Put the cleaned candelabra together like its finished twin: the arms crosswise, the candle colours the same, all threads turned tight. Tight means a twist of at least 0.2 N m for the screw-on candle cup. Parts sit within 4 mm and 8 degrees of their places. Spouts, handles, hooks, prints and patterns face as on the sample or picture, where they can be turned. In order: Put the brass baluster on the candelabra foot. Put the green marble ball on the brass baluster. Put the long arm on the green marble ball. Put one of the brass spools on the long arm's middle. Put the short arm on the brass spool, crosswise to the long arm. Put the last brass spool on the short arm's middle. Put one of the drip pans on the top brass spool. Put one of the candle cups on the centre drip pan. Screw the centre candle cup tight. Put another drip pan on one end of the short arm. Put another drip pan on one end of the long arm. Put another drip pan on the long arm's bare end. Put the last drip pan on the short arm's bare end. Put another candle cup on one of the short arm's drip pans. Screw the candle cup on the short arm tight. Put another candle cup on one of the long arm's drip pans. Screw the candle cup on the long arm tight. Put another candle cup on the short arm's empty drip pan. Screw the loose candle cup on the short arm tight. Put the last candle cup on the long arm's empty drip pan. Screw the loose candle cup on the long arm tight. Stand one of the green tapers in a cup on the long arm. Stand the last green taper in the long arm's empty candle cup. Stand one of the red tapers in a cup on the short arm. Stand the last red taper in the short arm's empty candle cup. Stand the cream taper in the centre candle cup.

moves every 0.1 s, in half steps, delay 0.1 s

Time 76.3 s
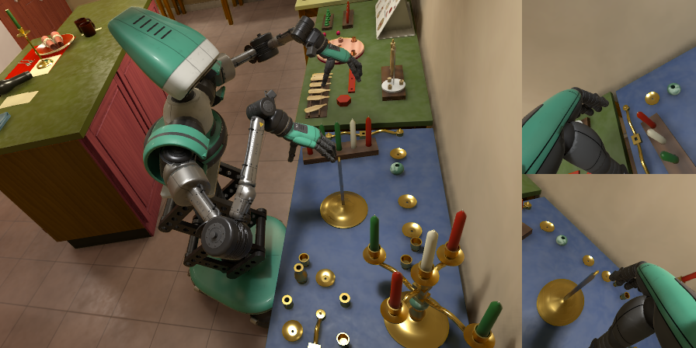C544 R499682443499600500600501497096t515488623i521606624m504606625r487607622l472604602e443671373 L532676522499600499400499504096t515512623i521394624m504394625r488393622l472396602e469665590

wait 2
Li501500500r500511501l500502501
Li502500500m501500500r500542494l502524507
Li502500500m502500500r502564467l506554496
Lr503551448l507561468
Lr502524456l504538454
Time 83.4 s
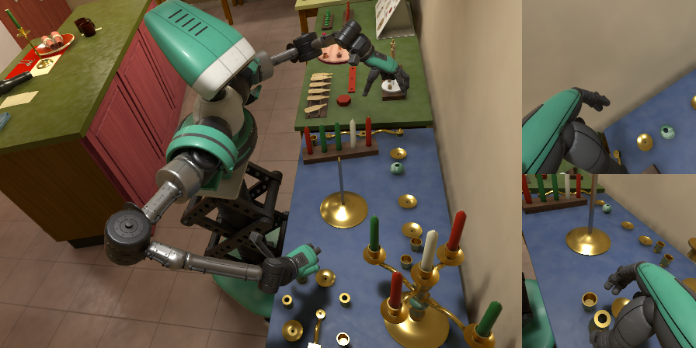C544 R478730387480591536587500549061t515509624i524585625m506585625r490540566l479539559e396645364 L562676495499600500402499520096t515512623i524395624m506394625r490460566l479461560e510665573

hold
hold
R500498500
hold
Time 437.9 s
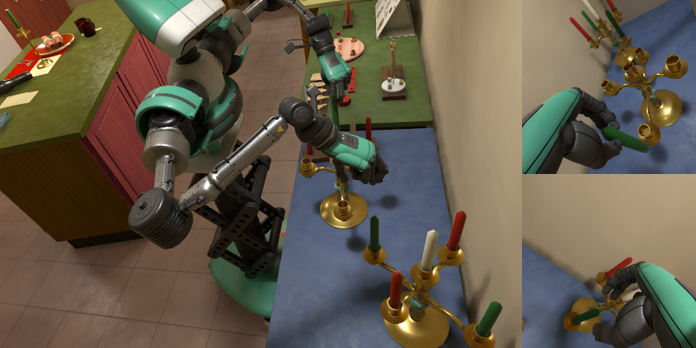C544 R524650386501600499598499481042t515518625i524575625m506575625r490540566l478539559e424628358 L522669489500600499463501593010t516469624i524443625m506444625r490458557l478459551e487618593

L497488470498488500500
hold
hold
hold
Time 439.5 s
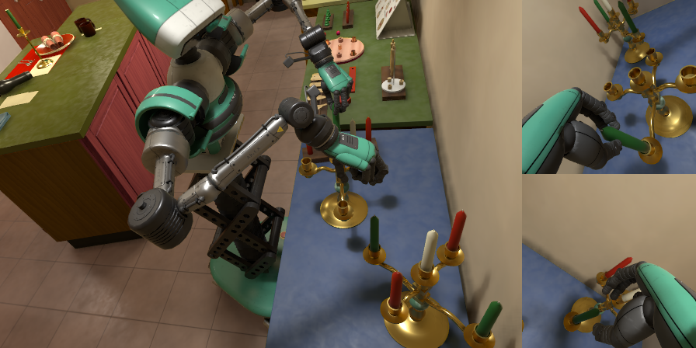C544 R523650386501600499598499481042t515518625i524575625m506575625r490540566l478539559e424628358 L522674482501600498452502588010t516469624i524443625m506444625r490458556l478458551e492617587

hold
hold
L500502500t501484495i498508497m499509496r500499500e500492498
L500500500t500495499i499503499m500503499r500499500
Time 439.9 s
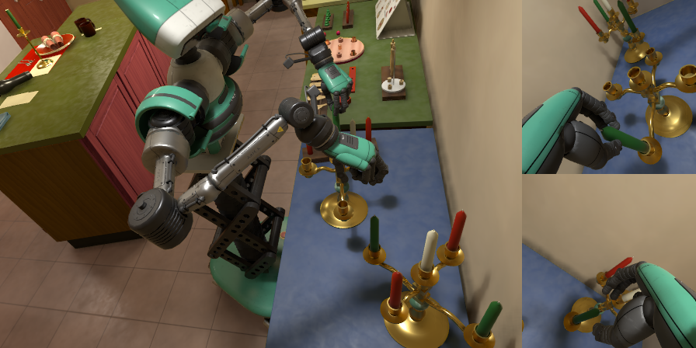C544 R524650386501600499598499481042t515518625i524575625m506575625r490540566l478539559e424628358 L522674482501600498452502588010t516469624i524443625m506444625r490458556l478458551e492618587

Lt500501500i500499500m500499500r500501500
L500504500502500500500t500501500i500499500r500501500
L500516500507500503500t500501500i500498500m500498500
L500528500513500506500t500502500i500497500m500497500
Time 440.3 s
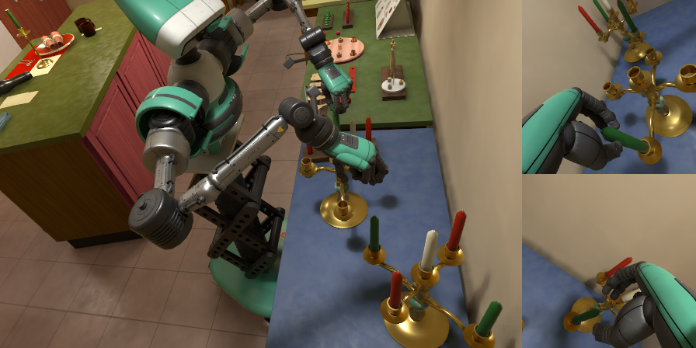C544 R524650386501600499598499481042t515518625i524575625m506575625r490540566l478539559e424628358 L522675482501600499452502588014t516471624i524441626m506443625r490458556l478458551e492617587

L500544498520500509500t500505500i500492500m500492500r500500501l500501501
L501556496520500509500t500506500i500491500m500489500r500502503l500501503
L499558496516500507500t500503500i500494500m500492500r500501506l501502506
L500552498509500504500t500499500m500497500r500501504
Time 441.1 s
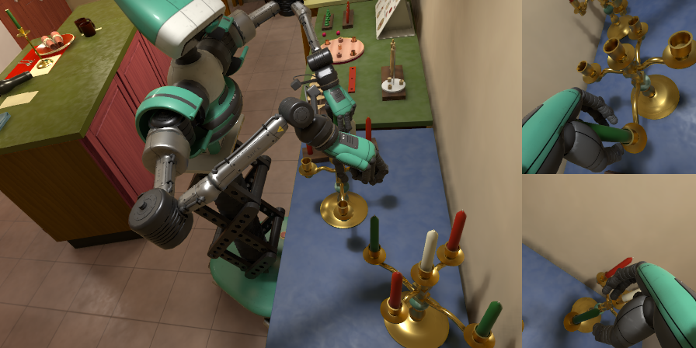C544 R524650386501600499598499481042t515518625i524575625m506575625r490540566l478539559e424628358 L521693482494599514453485587027t516474624i524432626m506432625r490460563l478461557e500619578

L500540502r500500502
L500536502r500500502
L499536504502498502500r500500502
L499532506
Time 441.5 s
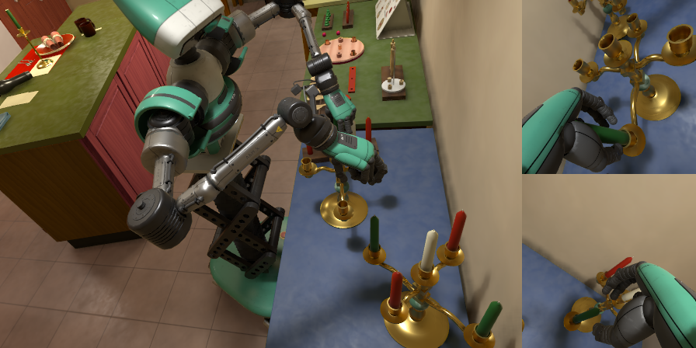C544 R523650386501600499598499481042t515518625i524575625m506575625r490540566l478539559e424628358 L521696481496599512453487587027t515474624i523432626m506432625r490460565l478461559e500621577

L499514506
L499490506502500502500
L501456506498500498500
L501422504491500497500
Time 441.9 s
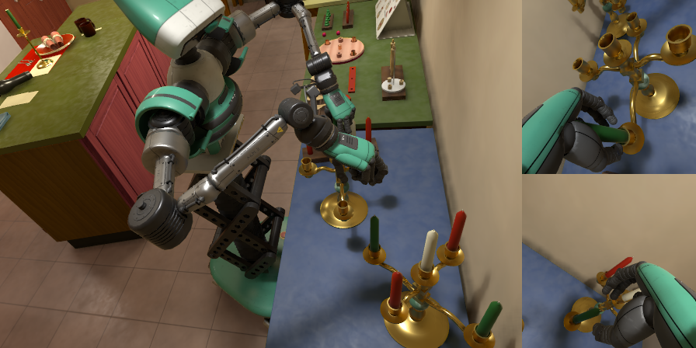C544 R524650386501600499598499481042t515518625i524575625m506575625r490540566l478539559e424628359 L521695482495599514452486587027t515474624i523432626m506432625r490460566l478461559e500621578

L496402503487500496500e473472531
L494400503485500495500e470472534
L496406503487500494500e472474527
L500422502489500496500
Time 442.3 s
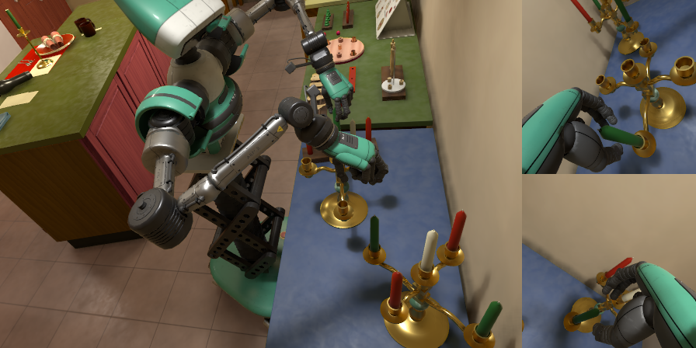C544 R523650386501600499598499481042t515518625i524575625m506575625r490540566l478539559e424628358 L521676482498600504452495588027t515474624i523432626m506432625r490460566l478461559e495616583

L502452502
L500482502
hold
L500500500498500500500
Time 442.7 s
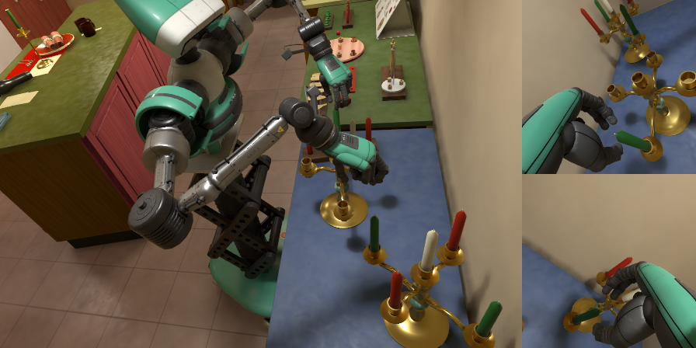C544 R524650386501600499598499481042t515518625i524575625m506575625r490540566l478539559e424628358 L521668482499600501452499588027t515474624i523432626m506432625r490460566l478461559e492614587

L500500500
L500500500
R499498516500496500500t500501500 L507490503t500505500i500496500m500496500
R500494547500490500500 L518472511500498500500
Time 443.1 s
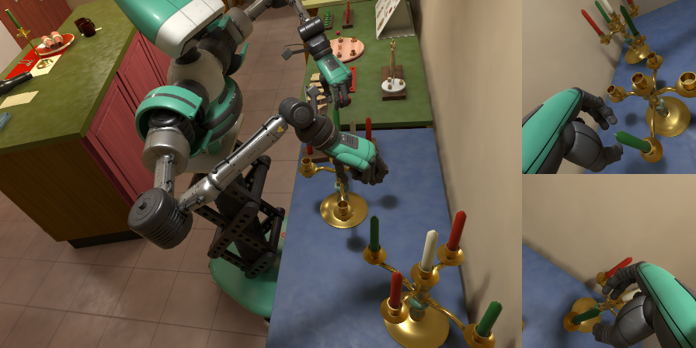C544 R524650386501600499598499481042t515518625i524575625m506575625r490540566l478539559e424628358 L521668482499600500452500588027t515474624i523432626m506432625r490460566l478461559e492614587

R494496578500482500500 L542464529500494500500
R483504599500478502500 L568472549500488500500
R473516607500474502500e519498503 L583490566500486500500
R464524606500474500500e513498502 L587506576500484500500e480512524
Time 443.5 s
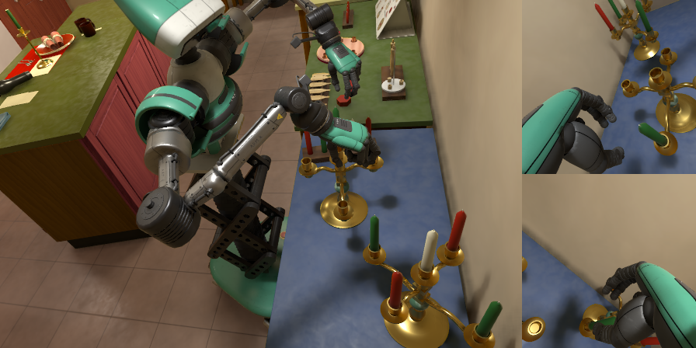C544 R522650402500600499600500493041t515519625i524575625m506575625r490540566l478539559e428628359 L531662488499600500447500585036t515479624i523428626m506428625r490460566l478461559e490614589

R460530603502474500500e511502502 L574526572500486500500
R455532600502474500500 L560542560500486498500
R454536596502474502500 L536546540500490500500
R454536596500474502500 L518526519
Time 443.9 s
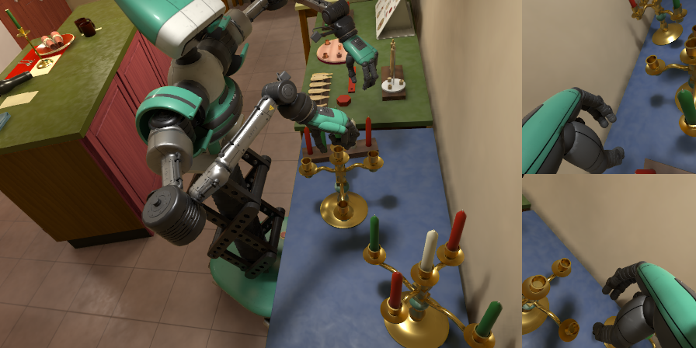C544 R514656423501600499599499512041t515519625i524575625m506575625r490540566l478539559e430628360 L546668502499600500439500579036t515479624i523428626m506428625r490460566l478461559e487617593

R457538597500474502500 L505506503
R461540599500474500500
R467540599502474500500
R474540602502474502500e568514526
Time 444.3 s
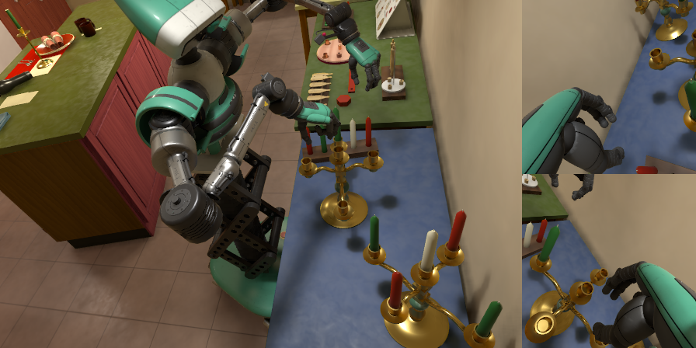C544 R505664443501600500596499529041t515519625i524575625m506575625r490540566l478539559e438630362 L547670503499600500438500579036t515479624i523428626m506428625r490460566l478461559e486619594

R480540603502474502500
R488538604500476500500
R495540605500476500500
R501540606500474500500
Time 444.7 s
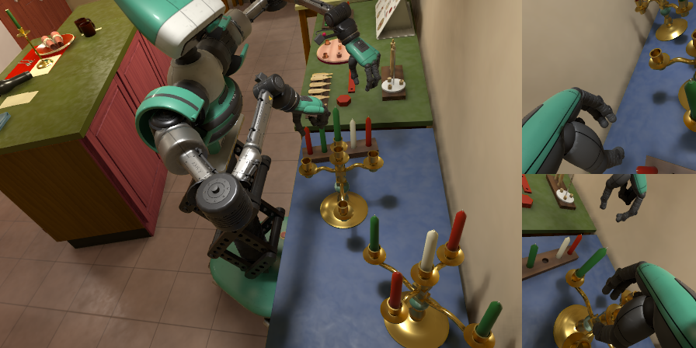C544 R502672464500600500589500546041t515519625i524575625m506575625r490540566l478539559e453634369 L547670503499600500438500579036t515479624i523428626m506428625r490460566l478461559e486619594

R507538606502474500500
R515538605502474500500e568522573
R519538604502474500500e563516578
R525540603502474500500
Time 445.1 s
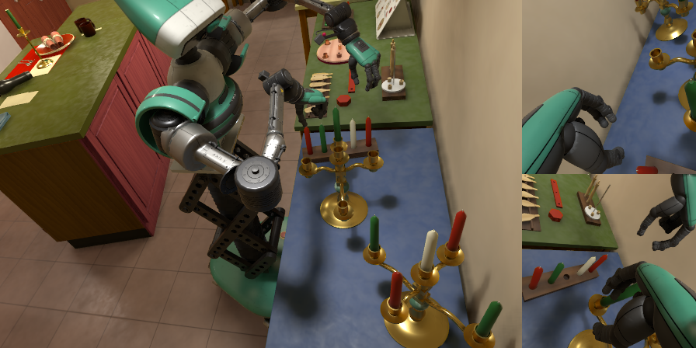C544 R504680485499600500579501561041t515519625i524575625m506575625r490540566l478540559e470640383 L547670503499600500438500579036t515479624i523428626m506428625r490460566l478461559e487619594

R526544601502474500500
R526548599502474500500
R523558593502476500500
R524568585502476500500
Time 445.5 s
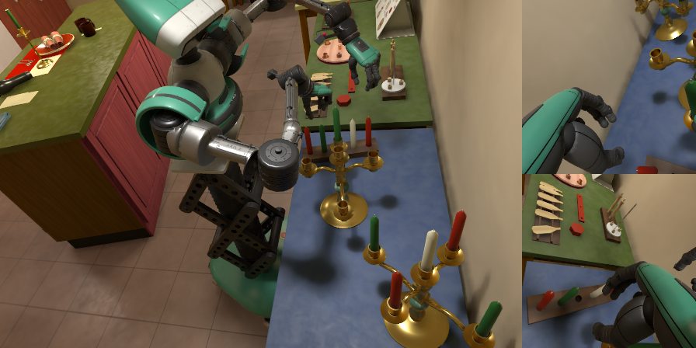C544 R509689506499600500567501575041t515519625i524575625m506575625r490540566l478540559e480644400 L547670503499600500438500579036t515479624i523428626m506428625r490460566l478461559e486619594

R518578568502476500500
R515582546502478500500e504530542
R511566525502484498500
R506536509502492498500
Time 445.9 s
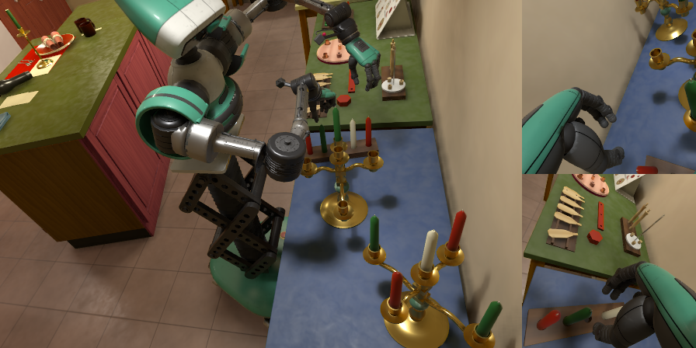C544 R512705518499600500554501584041t515519625i524575625m506575625r490540566l478540559e483650412 L547670503499600500438500579036t515479624i523428626m506428625r490460566l478461559e486619594

R502510500
hold
hold
hold
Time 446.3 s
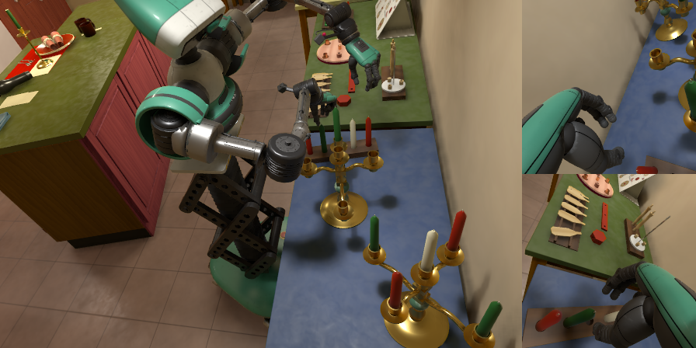C544 R512707519499600500552500585041t515519625i524575625m506575625r490540566l478540559e483652414 L547670503499600500438500579036t515479624i523428626m506428625r490460566l478461559e486619594

hold
Re494516499
Re482544501
Re472568505
R502500498e465576510
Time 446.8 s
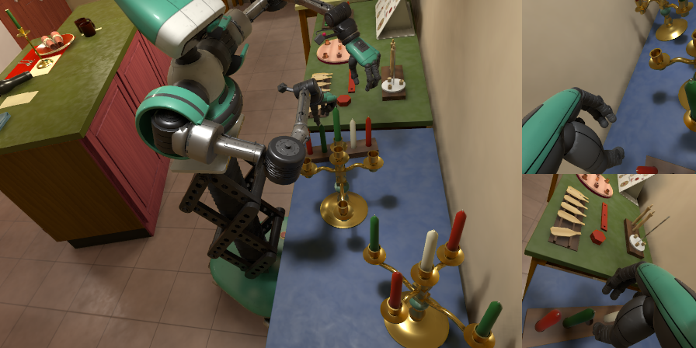C544 R512707519499600501552500585041t515519625i524575625m506575625r490540566l478540559e482656414 L547670503499600500438500579036t515479624i523428626m506428625r490460566l478461559e486619594

Re462576517
Re459570522
R500502500e458568526
R500502498e455564531
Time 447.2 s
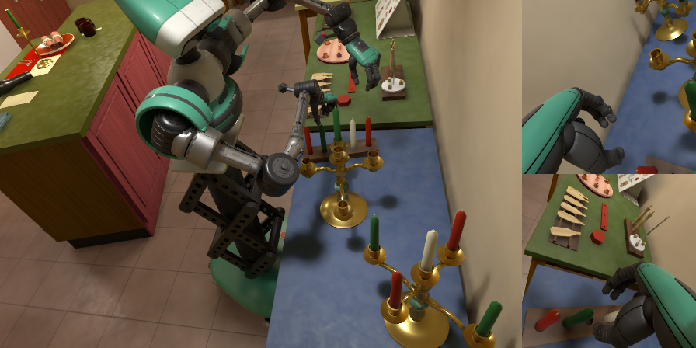C544 R512707519499600501552500585041t515519625i524575625m506575625r490540566l478540559e474671417 L547670503499600500438500579036t515479624i523428626m506428625r490460566l478461559e486619594

Re457556532
hold
hold
hold
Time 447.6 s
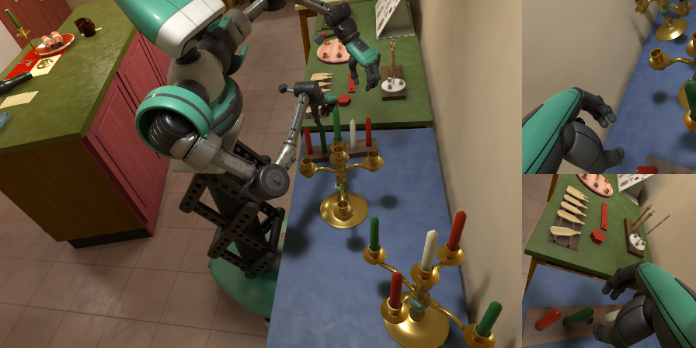C544 R512707519499600501552500585041t515519625i524575625m506575625r490540566l478540559e467681422 L547670503499600500438500579036t515479624i523428626m506428625r490460566l478461559e486619594

R494530503500498500500t500505500i500496500m500496500
R491558506i500495500m500495500
R491572504t500505500m500495500
R496560501500500498500t500505500i500495500m500495500
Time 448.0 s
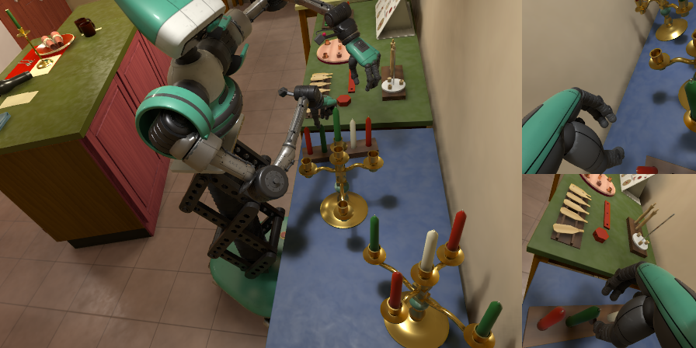C544 R511713519499600501551500586035t515522625i524572625m506572625r490540566l478540559e465682422 L547670503499600500438500579036t515479624i523428626m506428625r490460566l478461559e486619594

R500538500t500505500i500495500m500495500
R500514500t500505500m500495500
Rt500505500i500495500m500495500
Rt500505500i500495500m500495500
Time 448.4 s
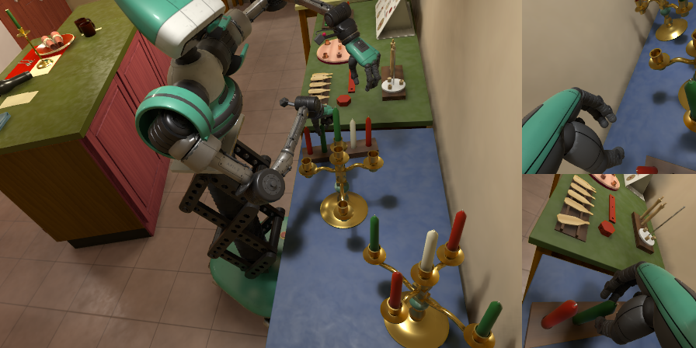C544 R511721520500600500551500586024t515528625i524566625m506566625r490540566l478540559e463685422 L547670503499600500438500579036t515479624i523428626m506428625r490460566l478461559e486619594

Rt500505500i500495500m500495500
Rt500505500i500495500m500495500
R500500500t500501500i500495500m500495500
Rt500505498i499498499m500498499
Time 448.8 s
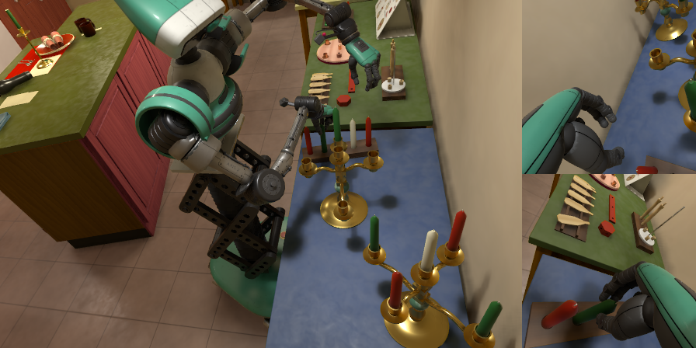C544 R511721519500600500551500586014t515532625i524561626m506561626r490540566l478540559e463685422 L547670503499600500438500579036t515479624i523428626m506428625r490460566l478461559e486619594

Rt501514495i499495498m500495497r500501498l501500499
Rt502523492i498493497m499492496r500500497l501500497
Rt502524491i498490496m499490495
Ri498489496r500500497
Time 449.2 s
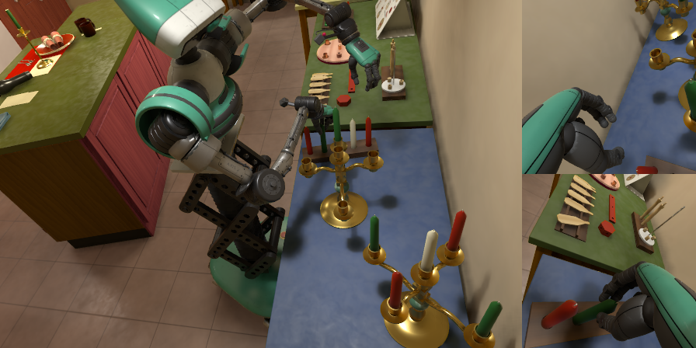C544 R511721519500600500551500586011t515534624i524560625m506560625r490540564l479540558e463685422 L547670503499600500438500579036t515479624i523428626m506428625r490460566l478461559e486619594

Rm500489495r500500497l500500498
Rl500500498
Rr500500497l500501498
R498498500
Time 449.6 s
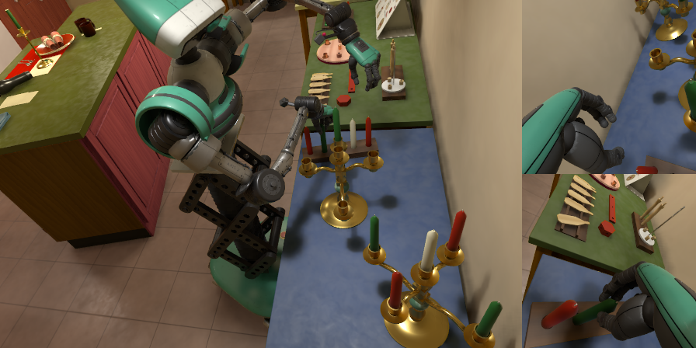C544 R511721519500600500551500586010t515534624i524560625m507560625r490540561l479540555e463685422 L547670503499600500438500579036t515479624i523428626m506428625r490460566l478461559e486619594

Rt502522492r500501497l500501498
hold
R500498498
Rr499501499l500501498
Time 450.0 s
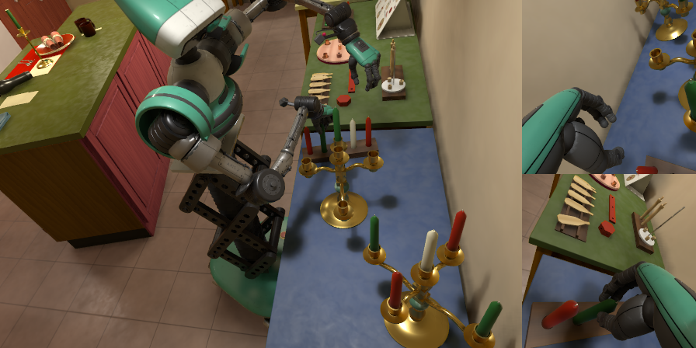C544 R511721520500600500551500586010t515534624i524560625m507560625r490541558l478541553e463685422 L547670503499600500438500579036t515479624i523428626m506428625r490460566l478461559e486619594

hold
R500490500
R500472500r500501499
R500444498500502500500
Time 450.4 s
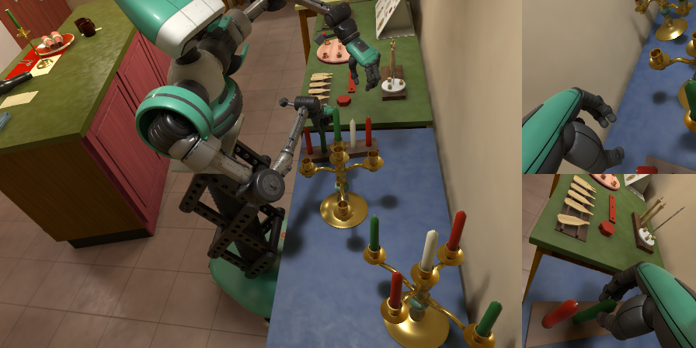C544 R511721519500600500551500586010t515534624i524560625m507560625r490541557l478542551e463685422 L547670503499600500438500579036t515479624i523428626m506428625r490460566l478461559e486619594

R497420494500506500500
R493406483500510500500
R486400466500516500500
R479404449500518500500
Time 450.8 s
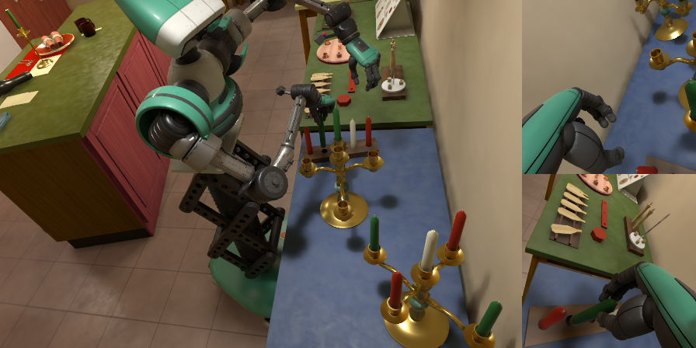C544 R510706518500600501555499584010t515534624i524560625m507560625r490542556l478542551e466682421 L547670503499600500438500579036t515479624i523428626m506428625r490460566l478461559e486619594

R474408436500518500500
R473416428498518500500
R471422420498518500500
R468428416498520502500
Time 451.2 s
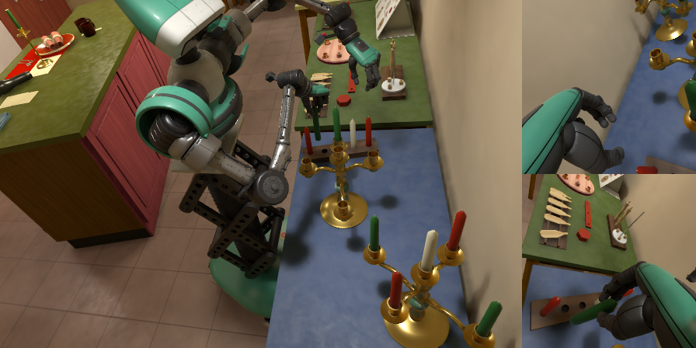C544 R506688506501600501565499576010t515534624i524560625m507560625r490542556l478542551e466679415 L547670503499600500438500579036t515479624i523428626m506428625r490460566l478461559e486619594

R466432413498520502500
R467434410498518500500
R473436407498518500500e496474444
R479438406498518500500e500448421
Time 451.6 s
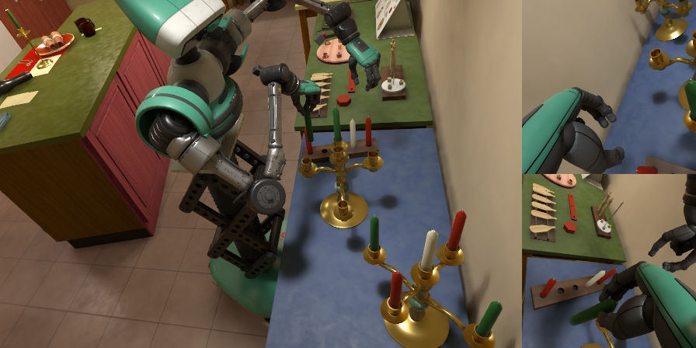C544 R499674489501600501574499567010t515534624i524560625m507560625r490542556l478542551e465677406 L547670503499600500438500579036t515479624i523428626m506428625r490460566l478461559e486619594

R485438405498518500500e498422401
R492438402498518500500e484408391
R498440401500520502500e470416400
R508442401500520502500e459436418
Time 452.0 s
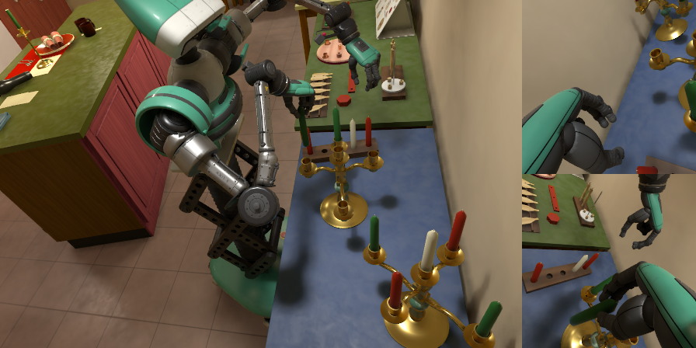C544 R496662470501600501582499557010t515534624i524560625m507560625r490542556l478542551e463664388 L547670503499600500438500579036t515479624i523428626m506428625r490460566l478461559e486619594

R515446402500518502500e448440426
R524448400498518500500e446446437
R533450401500520500500
R539456401500520500500t503521492r500501500
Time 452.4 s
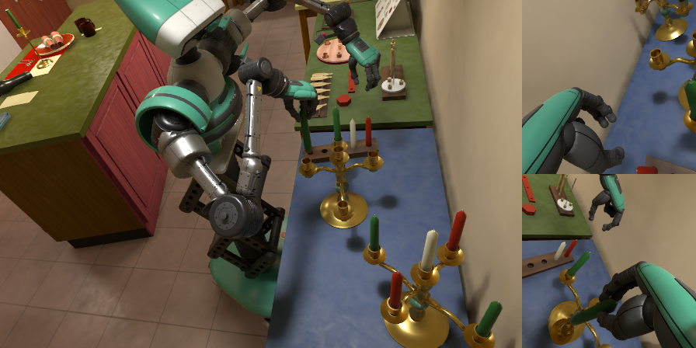C544 R498651450501600501589499546010t515534624i524560625m507560625r490542556l478542551e453652372 L547670503499600500438500579036t515479624i523428626m506428625r490460566l478461559e486619594

R545462402500518500500
R547480402498518500500
R548502404498518500500
R541534413498518500500
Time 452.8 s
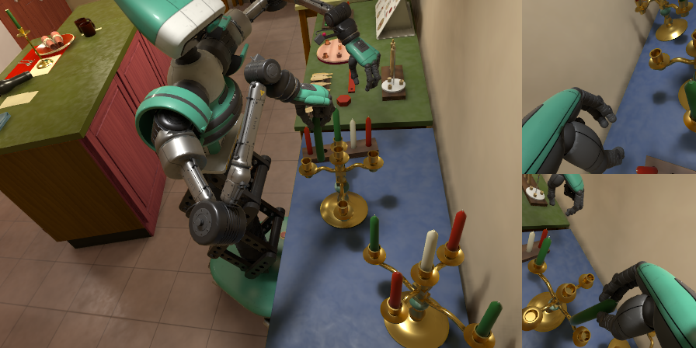C544 R507644430501600501594499534010t516534624i524560625m507560625r490543556l478542551e444647366 L547670503499600500438500579036t515479624i523428626m506428625r490460566l478461559e486619594

R532566431500518498500
R522588455500518498500e439524489
R512594477500518498500
R505574493498512500500
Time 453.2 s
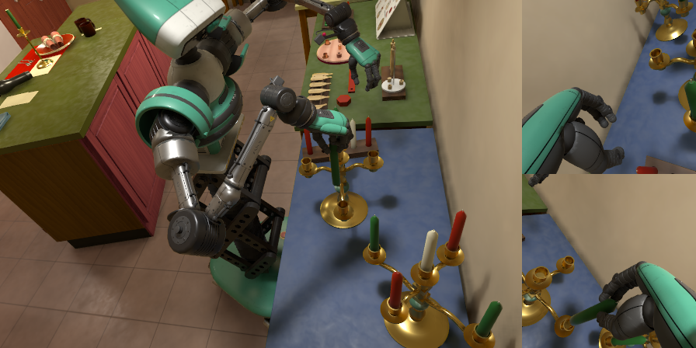C544 R514655416501600501598499522011t516534624i524560625m507560625r490543556l478542551e433650363 L547670503499600500438500579036t515479624i523428626m506428625r490460566l478461559e486619594

R500538500498506500500
hold
hold
R503508495502500500500
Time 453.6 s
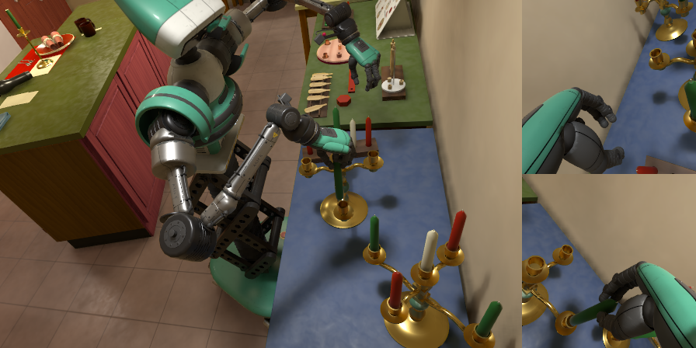C544 R514665414501600500599499516010t516534624i524560625m507560625r490543556l478542551e428652363 L547670503499600500438500579036t515479624i523428626m506428625r490460566l478461559e486619594

R507518493
R507524493502502498500
R506522497
R502514500
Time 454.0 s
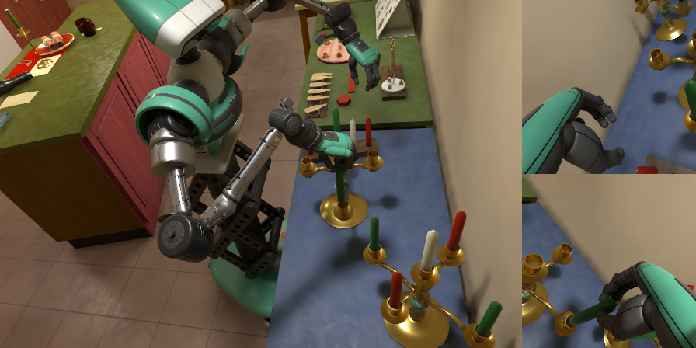C544 R515668413501600501599499515010t516534624i524560625m507560625r490543556l478542551e427652363 L547670503499600500438500579036t515479624i523428626m506428625r490460566l478461559e486619594

R500506500
hold
hold
R500510500502500500500
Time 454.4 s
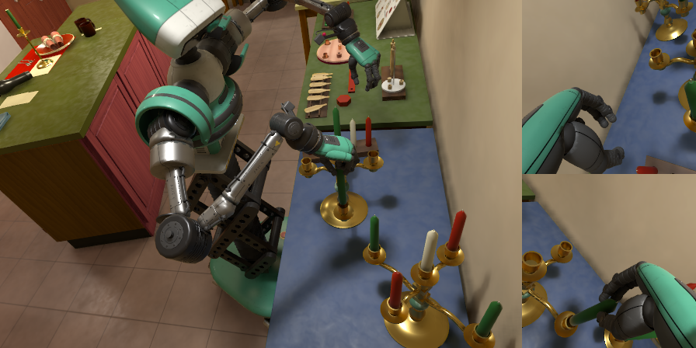C544 R516670413502600501599498515010t516534624i524560625m507560625r490543556l478542551e426652362 L547670503499600500438500579036t515479624i523428626m506428625r490460566l478461559e486619594

R498520500
R498522500
R500516500
R500512500
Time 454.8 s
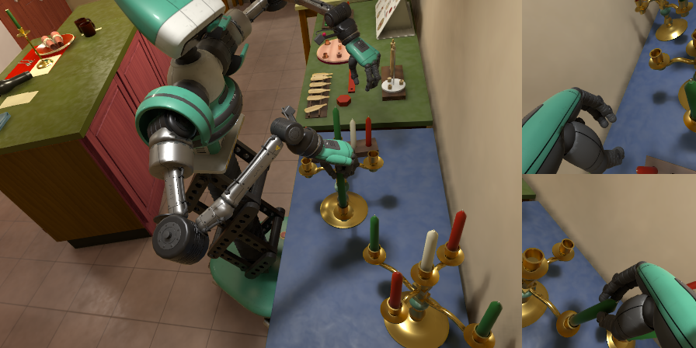C544 R516673413502600502599498515010t516534624i524560625m507560625r490543556l478542551e424652362 L547670503499600500438500579036t515479624i523428626m506428625r490460566l478461559e486619594

R500512500
hold
hold
hold
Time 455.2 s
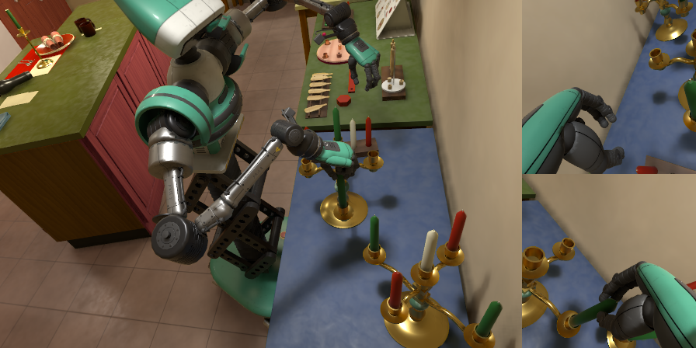C544 R516674413503600502599497515010t516535624i524560625m507560625r490543556l478542551e423653362 L547670503499600500438500579036t515479624i523428626m506428625r490460566l478461559e486619594

R500504500t501511497i499494499m499494498
R500500500t500499500i500499500m500499500
Ri500501500m500501500
R500504500t500499500i500502500m500502500
R500514502499500506500t500499500i500503500m500503500
R502528502497500515500t500498500i500503500m500503500
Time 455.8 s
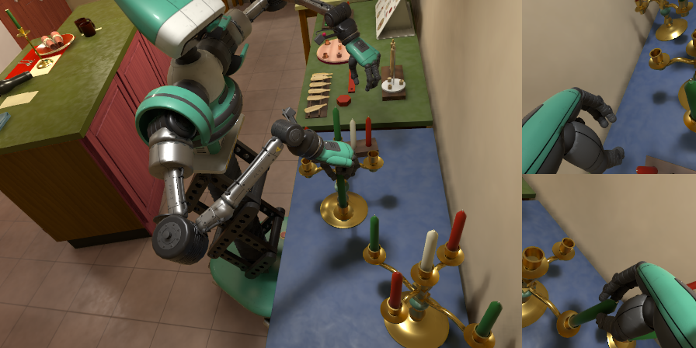C544 R516674413502600502599498515014t516532624i524562625m507561625r490543556l478542551e424653362 L547670503499600500438500579036t515479624i523428626m506428625r490460566l478461559e486619594

R507544503494500521500t500493500i500506500m500507500r500499502l500499503
R507554503494500523500t500494500i500504500r500498506
R504556501495500517500m500503500r500499505l501498506
R502552500496500511500i499500500l500499503
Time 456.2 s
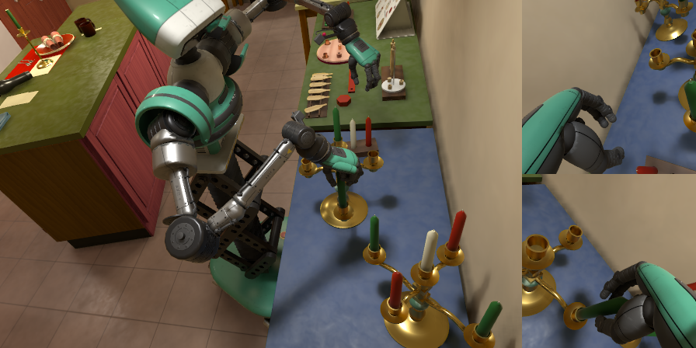C544 R516683414489599499598511515025t515527625i524567626m507568625r490542559l478541553e429657365 L547670503499600500438500579036t515479624i523428626m506428625r490460566l478461559e486619594

R500544500r500500502l500500503
R498540502r500500502l500500502
R500538502
R498540502r500500502
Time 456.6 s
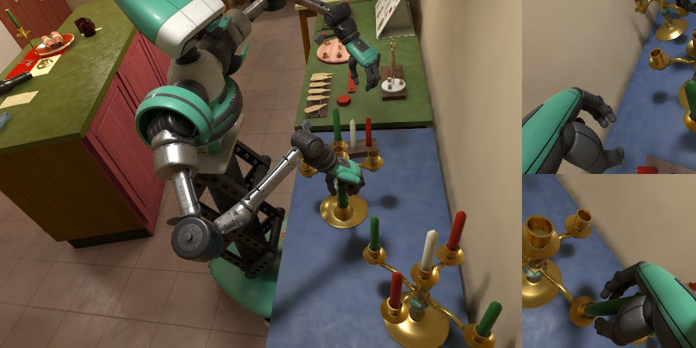C544 R516692414485599497598515515027t515526624i523567626m507568625r490541563l478540557e430660366 L547670503499600500438500579036t515479624i523428626m506428625r490460566l478461559e486619594

R500544500t499500500l501500501
R500542498
R500532498r500499501
R496528499l500499501
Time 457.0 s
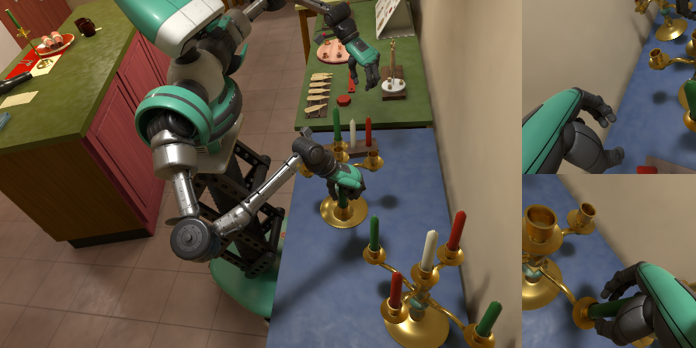C544 R517696414486599497598514515027t515526624i523567626m507568625r490541565l479540559e429661367 L547670503499600500438500579036t515479624i523428626m506428625r490460566l478461559e486618594

R496510499r500499501
R497486496501500504500
R499454496502500498500t500501500
R498420498502500489500
